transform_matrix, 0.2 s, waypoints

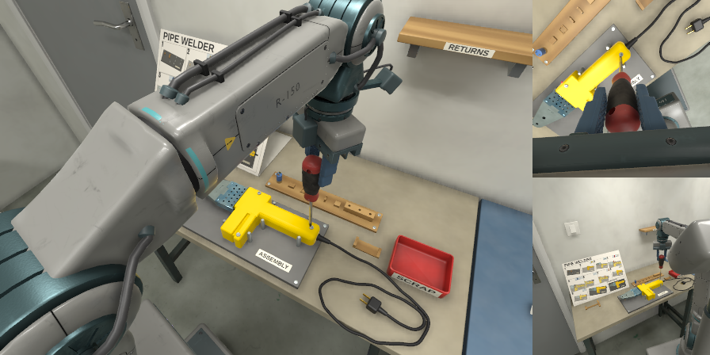R 485 -32 222, 0 0 -100, -41 -91 0, 32. Camera 192 -193 567, 49 46 -74, 67 -74 -3
matrix: 0.913 -0.407 -0.005 0.485 -0.407 -0.913 0.002 -0.032 -0.005 0.000 -1.000 0.222; gripper: 0.032

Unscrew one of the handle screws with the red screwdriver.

matrix: 0.669 -0.743 -0.004 0.485 -0.743 -0.669 0.003 -0.030 -0.005 0.001 -1.000 0.226; gripper: 0.023
